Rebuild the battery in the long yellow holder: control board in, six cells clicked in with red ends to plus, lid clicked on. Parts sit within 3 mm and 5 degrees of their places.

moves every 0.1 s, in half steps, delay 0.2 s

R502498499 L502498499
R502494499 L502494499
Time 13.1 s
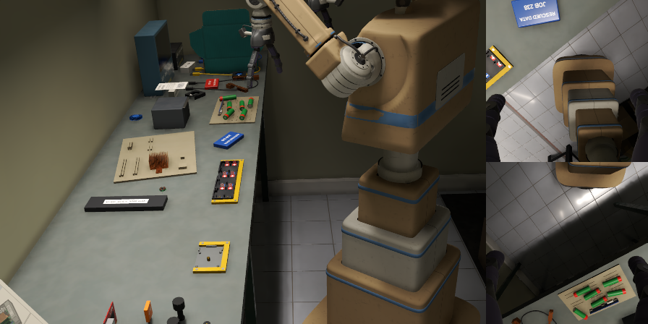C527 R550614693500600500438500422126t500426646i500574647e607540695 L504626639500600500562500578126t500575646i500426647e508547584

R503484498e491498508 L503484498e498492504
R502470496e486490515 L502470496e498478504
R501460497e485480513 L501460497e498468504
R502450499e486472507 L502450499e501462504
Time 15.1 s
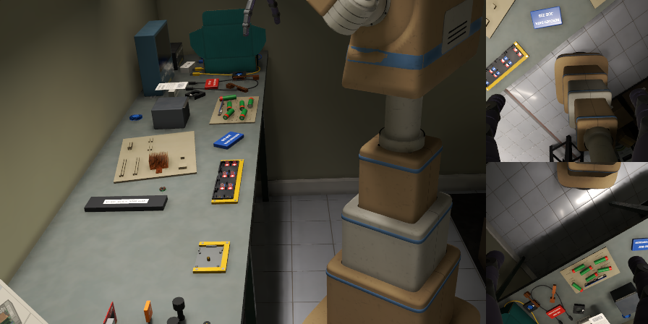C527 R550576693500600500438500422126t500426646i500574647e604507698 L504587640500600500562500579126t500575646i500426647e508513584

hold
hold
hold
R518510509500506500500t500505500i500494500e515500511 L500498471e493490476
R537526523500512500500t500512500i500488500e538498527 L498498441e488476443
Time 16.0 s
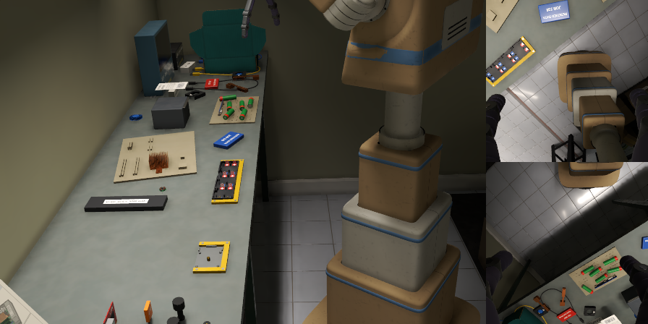C527 R557581698500600500431500428110t500436646i500563647e612505704 L503587628500600500562500579126t500575646i500426647e504508573

R592568563500568500500t500506500i500488500e575552563 L495500362e488512373
R594568562500574500500t500507500i500489500e576556554 L495500372e496520384
R592566560500574500500t500507500i500489500e578558543 L497498400
R594568562500576500500t500508500i500488500e580562535 L499498428
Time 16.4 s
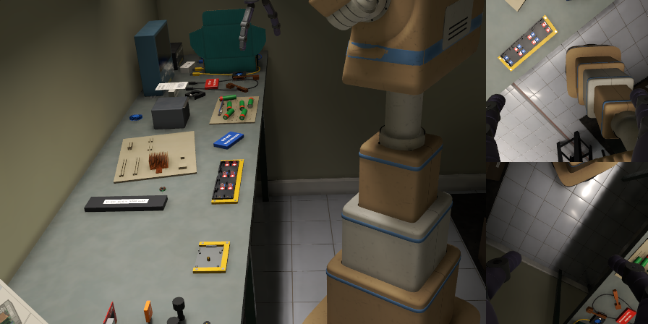C527 R576596711499600500407499463088t500445646i500550647e630514719 L502587600500600501562499578126t500575646i500426647e500507544

R595568564502576499500t500508500i500488500 L500498461
R594566562502574499500t500508500i500488500
R593566565502574499500t500508500i500488500
R592566563502572499500t500511500i500493500
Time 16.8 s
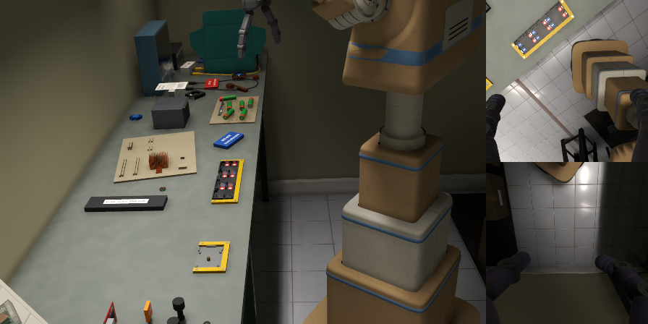C527 R595611724499600499402499518065t500455646i500536647e648527727 L501588584500600501562499578126t500575646i500426647e501511529

R592566560502566499500t500512500i500494500
R592564560502560499500t500512500i500496500
R590562560502548499500t500503499i500495499
R579556555503534498500t500511497i500481494
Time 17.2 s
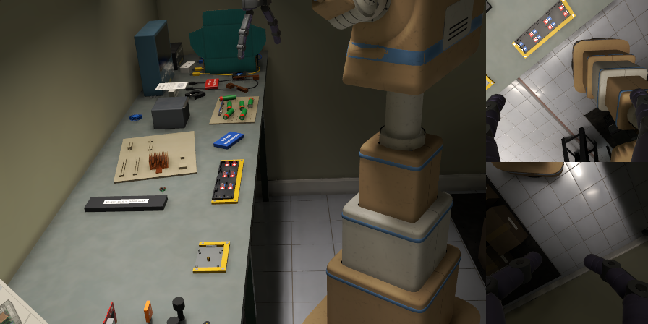C527 R615626738499600499424500565041t500467646i500525647e665544728 L501588584500600500562500579126t500575646i500426647e501511529

R564544543503522498500t500503499i500496499
R545528530503510498500t500511497i500487495 L499498496
R523512516t500500502i500509503
R508500504503500501500
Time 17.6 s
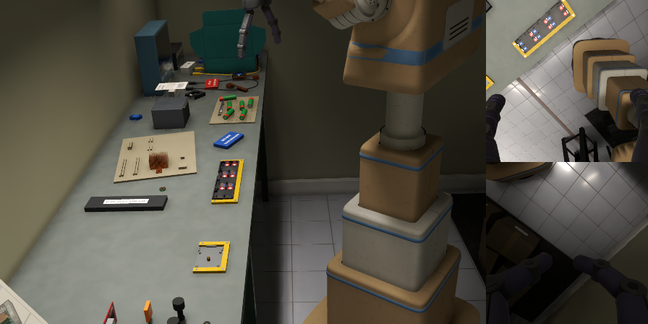C527 R632639749500600499445501584018t500478644i500513644e675556724 L502588584500600500562500579126t500575646i500426647e500511529

hold
hold
hold
hold
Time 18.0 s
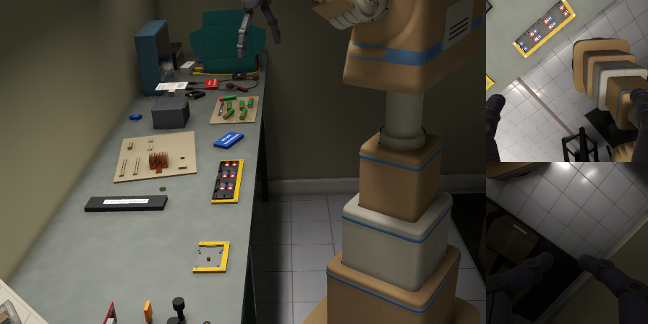C527 R635641752499600500446500584026t500478646i500520647e677558723 L501588584500600500562500579126t500575646i500426647e501511529

R499494496
R498492494 L500496493
hold
hold
hold
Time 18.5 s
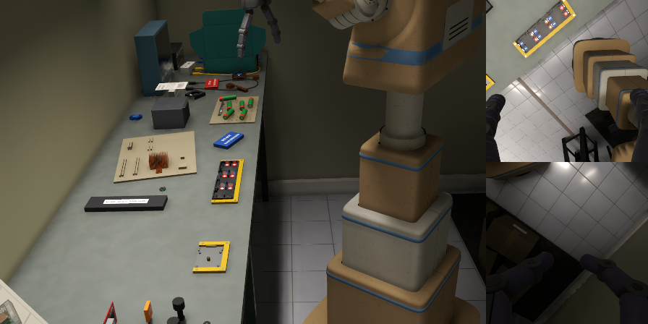C527 R635640751500600500446500584027t500478646i500521647e677558723 L501587584500600500562500578126t500575646i500426647e501511529

hold
B500500503
B501501510
B503503520
B504504529
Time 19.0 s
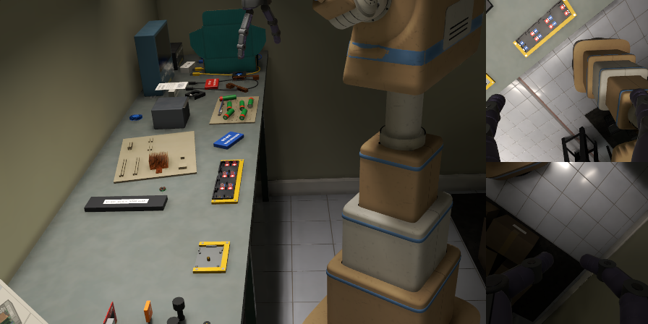C527 R634640752500600500446500584027t500478646i500521647e676558724 L501587583500600500561500579126t500575646i500426647e501511528

B505505537
B507506545
B508506552
B508507560
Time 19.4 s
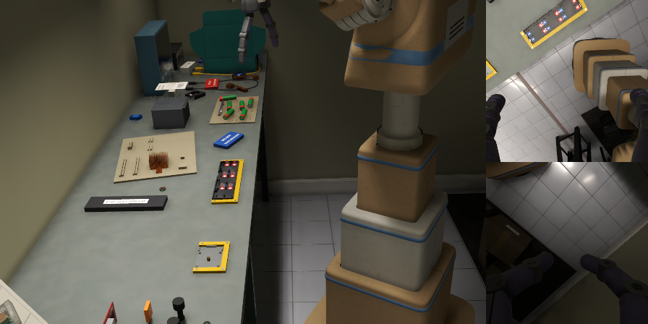C527 R617640754500600500438500578027t500478646i500521647e664557729 L501587574500600500554500584126t500575646i500426647e505511520

B509509566
B510510570
B510510575
B510510579
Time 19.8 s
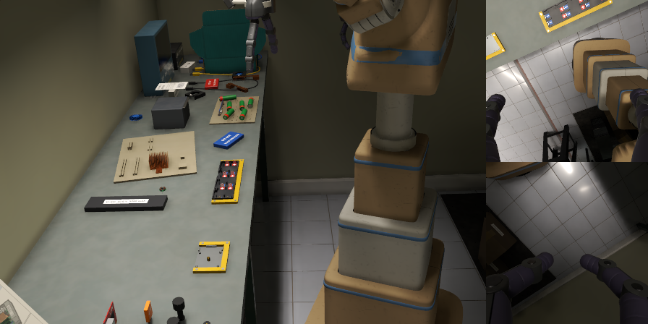C527 R584640754500600500425500566027t500478646i500521647e637557738 L503587556500600500538500593126t500575646i500426647e516511505

B511511582
L503498498 B511511582
B511511583
B511511583
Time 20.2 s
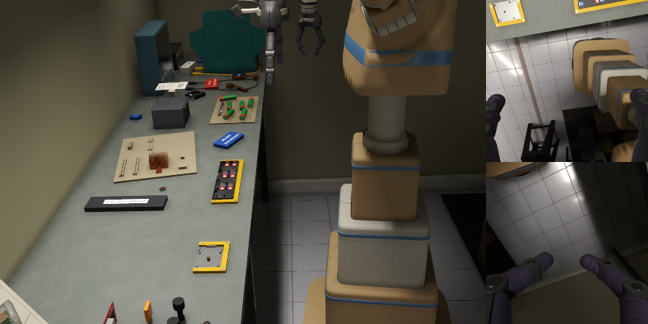C527 R543640745500600500411500546027t500478646i500521647e598557742 L511587533500600500515500599126t500575646i500426647e535511487

B511511582
B511510580
B510510576
B510509572
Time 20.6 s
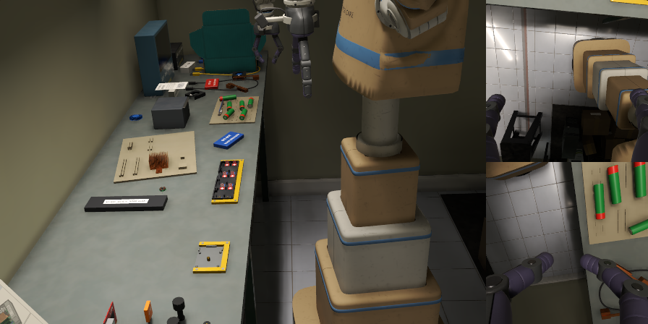C527 R503640726500600500403500523027t500478646i500521647e558558737 L524587513500600500490500600126t500575646i500426647e558511474

B509508565
B508508560
B507507553
B506506545
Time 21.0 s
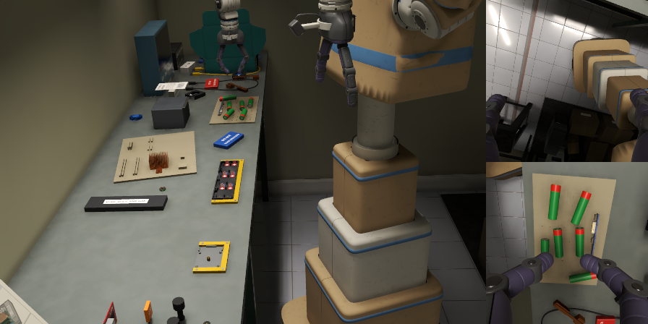C527 R474640703500600500400500502027t500478646i500521647e524558724 L538587498500600500470500595126t500575646i500426647e581511467

B505505537
R503496501 B504504529
B503502520
B502501511
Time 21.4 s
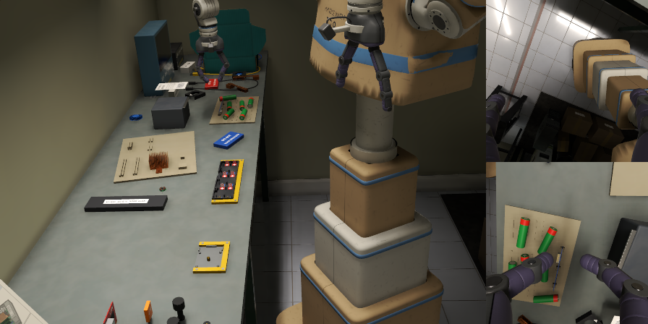C527 R459640685500600500401500490027t500478646i500521647e504558712 L549587491500600500458500591126t500575646i500426647e597511466

hold
hold
hold
hold
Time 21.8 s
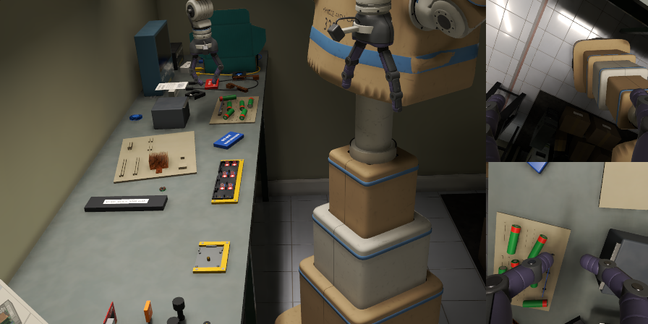C527 R456640681500600500401500487027t500478646i500521647e499558708 L551587490500600500455500589126t500575646i500426647e601511466

hold
R508512519500504500500
R514532541500508500500
R519554567500512500500e530530518
R523568583500516500500e532520519
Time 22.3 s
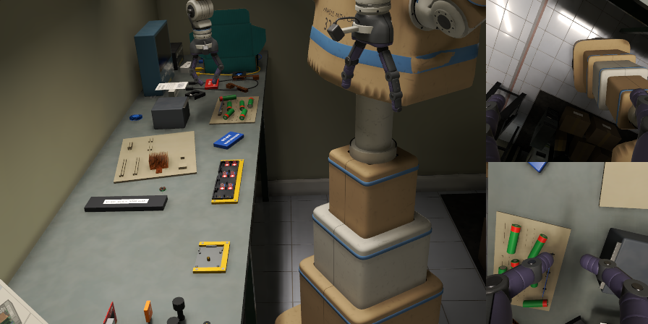C527 R456641683500600500401500488027t500478646i500521647e500558708 L551587489500600500455500589126t500575646i500426647e601511466

R524574588501518502500e525506512 Le497498499
R522574585503518501500e510498508
R518564561501512502500e494500499
R511550536501506502500
